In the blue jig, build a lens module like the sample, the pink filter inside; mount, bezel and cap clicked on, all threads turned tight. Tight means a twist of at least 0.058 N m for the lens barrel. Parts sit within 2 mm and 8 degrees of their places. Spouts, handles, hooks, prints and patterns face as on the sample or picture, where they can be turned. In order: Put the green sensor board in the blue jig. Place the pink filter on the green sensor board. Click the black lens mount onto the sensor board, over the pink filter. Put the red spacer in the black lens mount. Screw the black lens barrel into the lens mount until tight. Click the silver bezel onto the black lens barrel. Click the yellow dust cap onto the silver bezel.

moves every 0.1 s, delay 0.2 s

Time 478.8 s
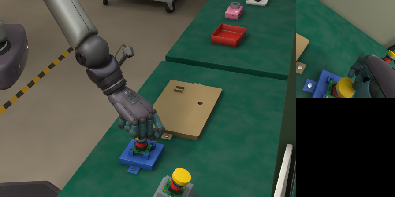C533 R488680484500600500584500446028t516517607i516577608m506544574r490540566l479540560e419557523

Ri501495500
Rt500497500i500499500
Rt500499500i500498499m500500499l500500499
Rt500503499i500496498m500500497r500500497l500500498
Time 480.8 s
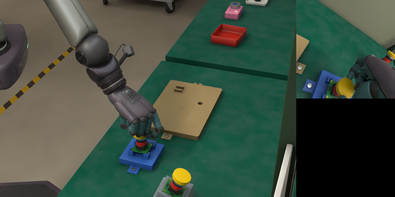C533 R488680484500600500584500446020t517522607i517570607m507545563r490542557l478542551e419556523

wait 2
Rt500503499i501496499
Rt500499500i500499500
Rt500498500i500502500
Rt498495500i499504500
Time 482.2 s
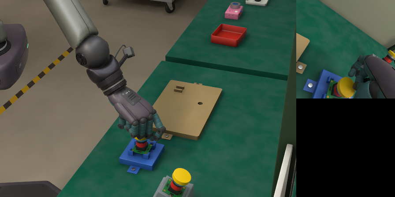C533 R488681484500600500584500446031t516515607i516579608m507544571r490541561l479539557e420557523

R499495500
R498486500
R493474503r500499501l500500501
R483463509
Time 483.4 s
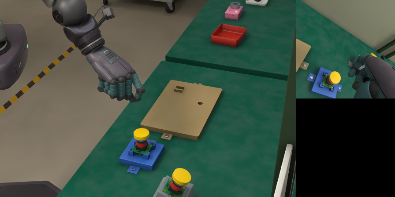C533 R477657492500600500584500446030t516516607i516578608m507544574r490540566l479539560e399544538

hold
hold
hold
hold
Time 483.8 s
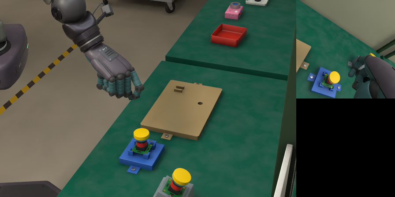C533 R476657492500600500584500446030t516516607i516578608m506544574r490540566l479539560e398544539

hold
hold
hold
R499500500
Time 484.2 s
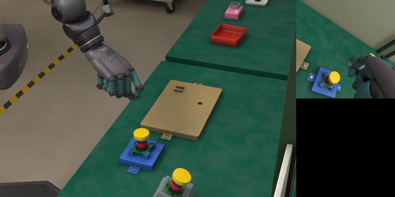C533 R476657492500600500584500446030t516516607i516578608m506544574r490540566l479539560e398544539

hold
hold
hold
hold
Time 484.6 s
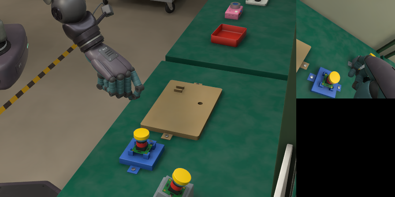C533 R476657492500600500584500446030t516516607i516578608m507544574r490540566l479539560e398544539

done
